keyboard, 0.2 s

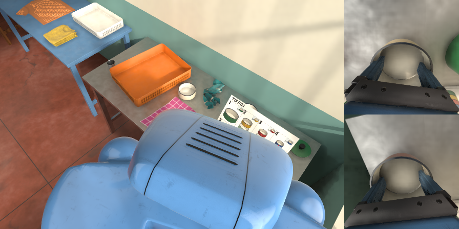R 482 1268 352, 0 100 0, -73 0 68, 87. L 310 1268 545, 0 100 0, -54 0 84, 88. Base. Camera 1298, 0 81 58, 100 1 0

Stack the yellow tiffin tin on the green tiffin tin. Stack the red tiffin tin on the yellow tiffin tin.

R> z7 L> z6
